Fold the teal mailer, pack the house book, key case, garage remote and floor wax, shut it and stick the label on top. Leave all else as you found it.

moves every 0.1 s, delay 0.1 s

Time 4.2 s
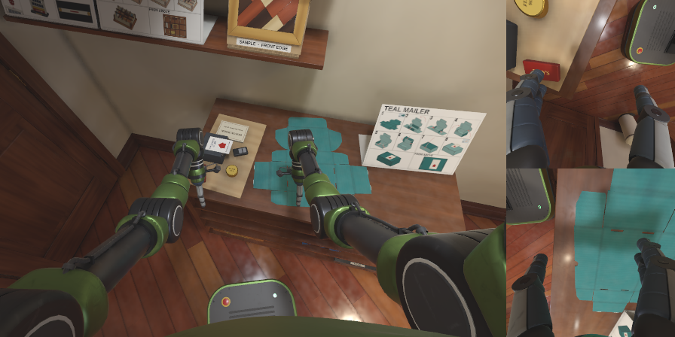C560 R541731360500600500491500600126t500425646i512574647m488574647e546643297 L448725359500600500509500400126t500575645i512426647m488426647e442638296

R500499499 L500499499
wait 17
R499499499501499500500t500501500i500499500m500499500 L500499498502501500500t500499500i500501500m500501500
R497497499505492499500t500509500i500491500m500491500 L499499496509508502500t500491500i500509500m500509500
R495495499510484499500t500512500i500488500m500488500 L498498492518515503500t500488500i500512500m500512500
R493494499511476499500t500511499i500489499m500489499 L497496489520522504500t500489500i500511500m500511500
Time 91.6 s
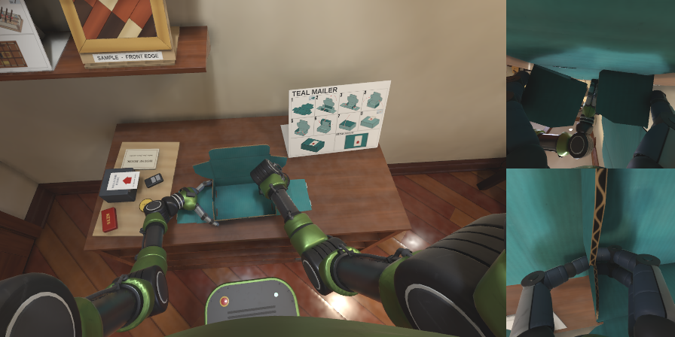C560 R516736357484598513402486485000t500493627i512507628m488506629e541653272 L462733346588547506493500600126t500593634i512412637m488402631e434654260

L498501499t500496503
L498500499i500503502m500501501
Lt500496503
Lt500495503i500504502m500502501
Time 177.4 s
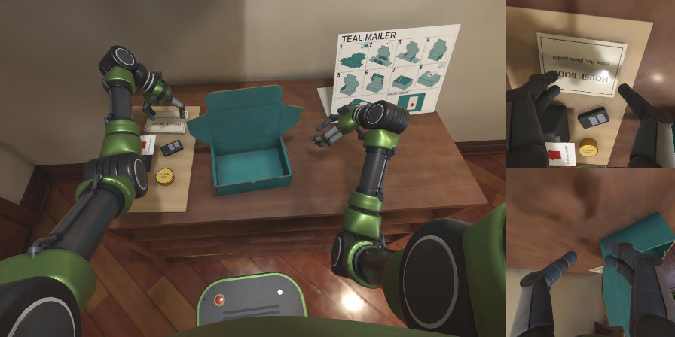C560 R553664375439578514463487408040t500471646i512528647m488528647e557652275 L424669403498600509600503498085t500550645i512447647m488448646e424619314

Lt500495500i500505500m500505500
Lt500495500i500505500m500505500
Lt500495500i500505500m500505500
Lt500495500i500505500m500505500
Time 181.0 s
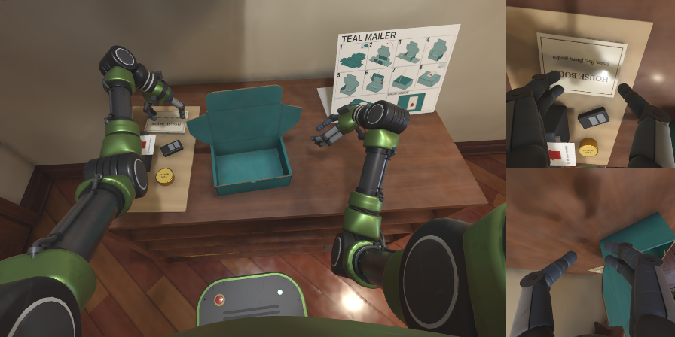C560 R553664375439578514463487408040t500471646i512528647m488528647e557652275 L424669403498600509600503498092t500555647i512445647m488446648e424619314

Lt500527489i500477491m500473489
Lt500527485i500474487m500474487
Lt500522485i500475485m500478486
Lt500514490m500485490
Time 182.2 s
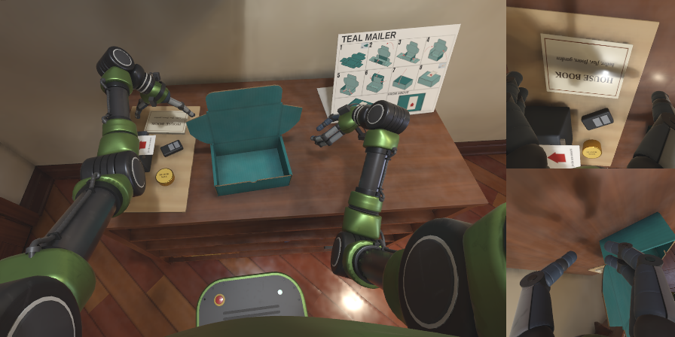C560 R553664375439578514463487408040t500471646i512528647m488528647e557652275 L421670403498600509600503497126t500594632i512406634m488407634e423619314

L493511499500501499500t500490506i500507504m500507504
L495516499t500499500i500501500m500501500
L496521499500501500500i500500499m500499499
L498523499i500498499
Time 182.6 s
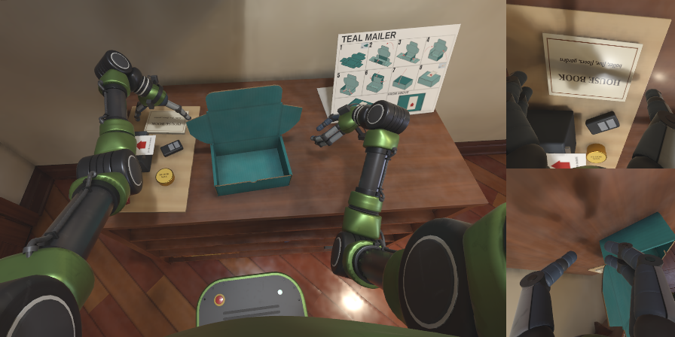C560 R553664375439578514463487408040t500471646i512528647m488528647e557652275 L419673403499600509600502496126t500588636i512410636m488411636e422617314

L499523498
L500519498
L500512498
hold
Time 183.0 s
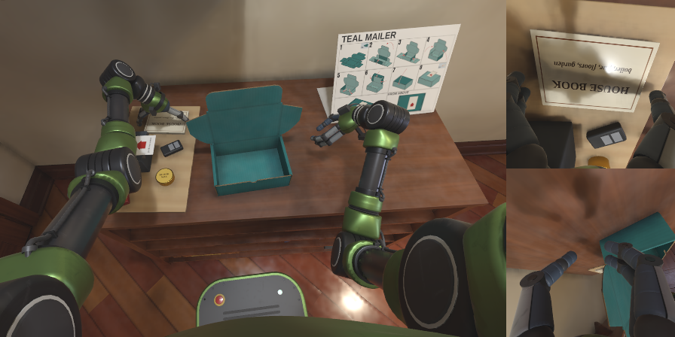C560 R553664375439578514463487408040t500471646i512528647m488528647e557652275 L418681403498600509600502495126t500592633i512408635m488409635e422617315

hold
hold
L500500499500500499500t500496504i500504503m500504504
L500501499500500498500
Lt500496503i500505504m500505504
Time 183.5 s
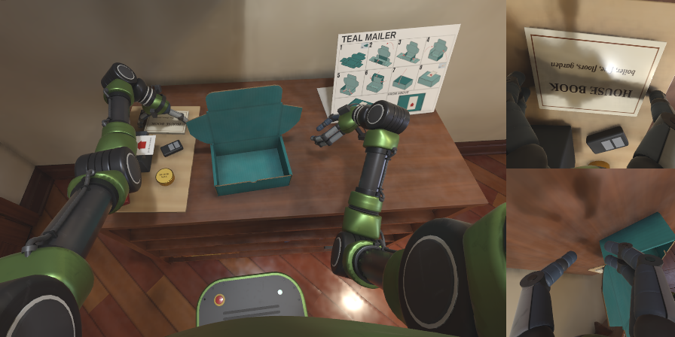C560 R553664375439578514463487408040t500471646i512528647m488528647e557652275 L418683403498600509600502495126t500592634i512408635m488409635e421616315

Lt500494504i500506504m500507504
Lt500494504i500506504m500507504
Li500506504
Lt500494504i500505504m500506504
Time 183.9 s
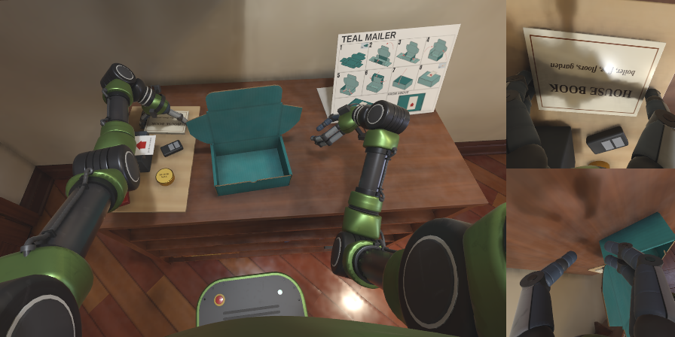C560 R553664375439578514463487408040t500471646i512528647m488528647e557652275 L418683403500600509600501495126t500588638i512415640m488413639e421616316

Lt500494504i500506504m500506504
Lt500498501i500508504m500507504
Li500504501m500508504
Li500503501m500508504
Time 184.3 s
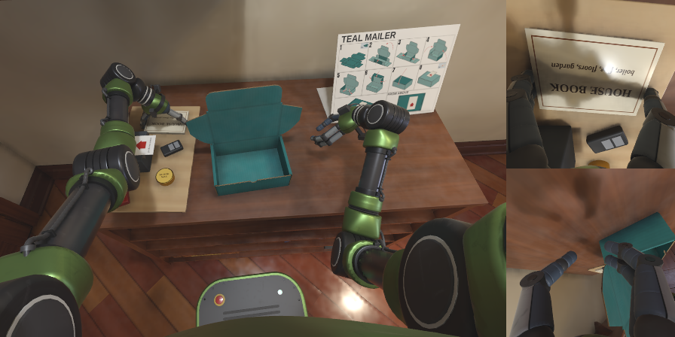C560 R553664375439578514463487408040t500471646i512528647m488528647e557652276 L418682404499600509600501495126t500587639i512418642m488416641e421616316

Lm500508504
L501498498i500501500
L501492497t500498501
L501484496
L501477495t500495503i500503502m500504502
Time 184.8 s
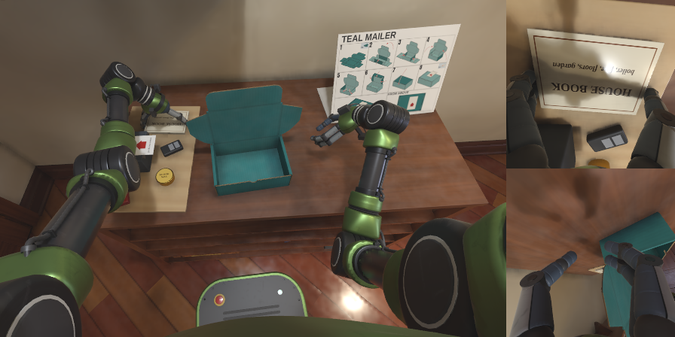C560 R553664375439578514463487408040t500471646i512528647m488528647e557652275 L418681403499600509600501495126t500586639i512419642m488419643e421616315

L501471494t500486507i500510505m500510504
L501468492t500477509i500518507m500517506
L501472492t500475508i500520507m500520506
Lt500498500i500504500m500502499
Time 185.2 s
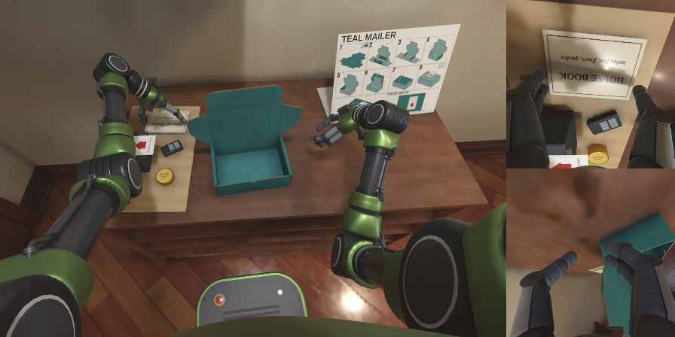C560 R553664375439578514463487408040t500471646i512528647m488528647e557652275 L418672401500600509600501495120t500569647i512431648m488433648e421619313

Lt500502498i500499498m500498498
L500497499t500503497i500497497m500497497
Li500502499m500501499
Lt500497499i500504499m500503499
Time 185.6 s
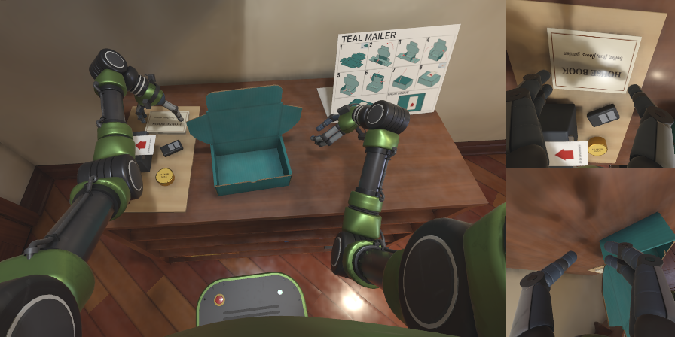C560 R553664375439578514463487408040t500471646i512528647m488528647e557652275 L418669401500600509600501495114t500566646i512434647m488435647e422620312

Lt500496500i500505500m500504500
Lt500495500i500505500m500504500
Lt500495500i500505500m500505500
Lt500495500i500505500
Lt500495500i500505500m500505500
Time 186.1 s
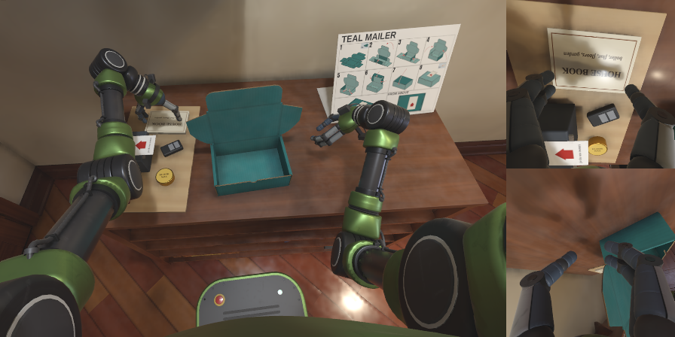C560 R553664375439578514463487408040t500471646i512528647m488528647e557652275 L418669401500600509600501495102t500560646i512441647m488440647e422620313

Lt500495500i500505500m500505500
Lt500495500i500505500m500505500
Lt500495500i500505500m500505500
Lt500495500i500505500m500505500
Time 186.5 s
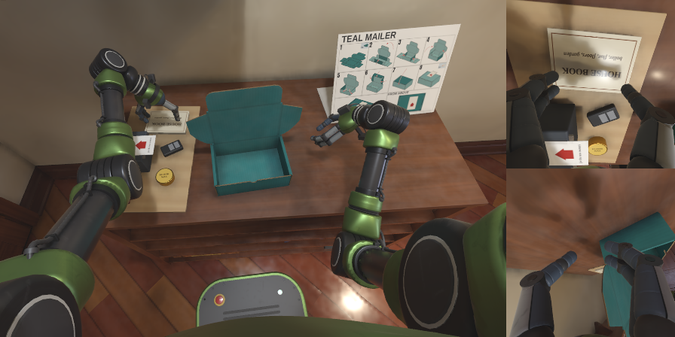C560 R553664375439578514463487408040t500471646i512528647m488528647e557652275 L418669401500600509600501495089t500553646i512448646m488447647e422620313

Lt500495500i500505500m500505500
Lt500495500i500505500m500505500
Lt500495500i500505500m500505500
Lt500495500i500505500m500505500
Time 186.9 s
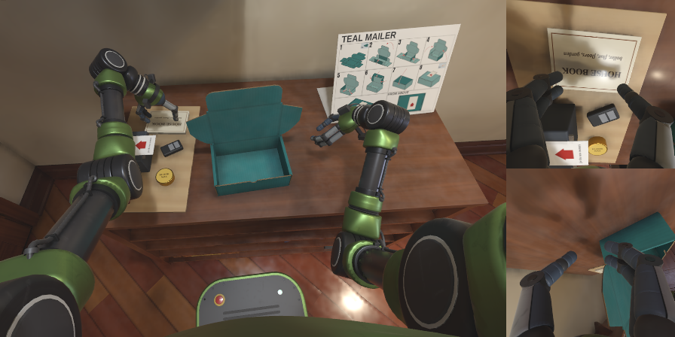C560 R553664375439578514463487408040t500471646i512528647m488528647e557652275 L418669401500600509600501495079t500548646i512453646m488452647e422620313

Lt500495500i500505500m500505500
Lt500495500i500505500m500505500
Lt500495500i500505500m500505500
Lt500495500i500505500m500505500
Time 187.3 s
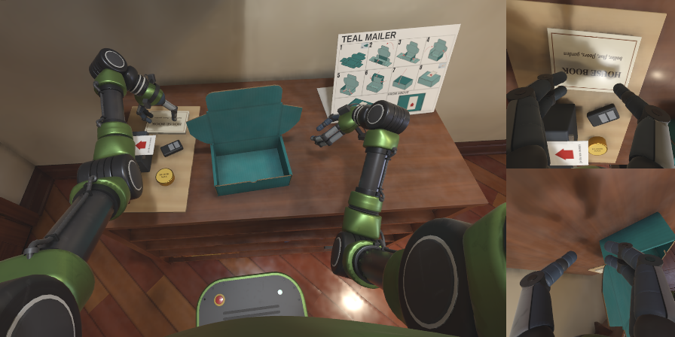C560 R553664375439578514463487408040t500471646i512528647m488528647e557652275 L418669401500600509600501495067t500542646i512459646m488458647e422620313

Lt500495500i500505500m500505500
Lt500495500i500505500m500505500
Lt500495500i500505500m500505500
Lt500495500i500505500m500505500
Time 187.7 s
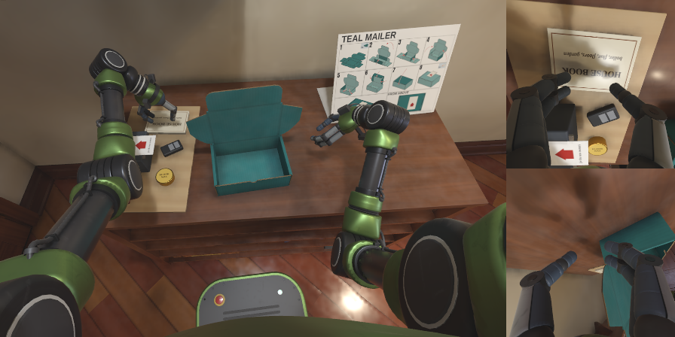C560 R553664375439578514463487408040t500471646i512528647m488528647e557652275 L418669401500600509600501495055t500536646i512464646m488463647e422620313

Lt500495500i500505500m500505500
Lt500495500i500505500m500505500
Lt500495500i500505500m500505500
Lt500495500i500505500m500505500
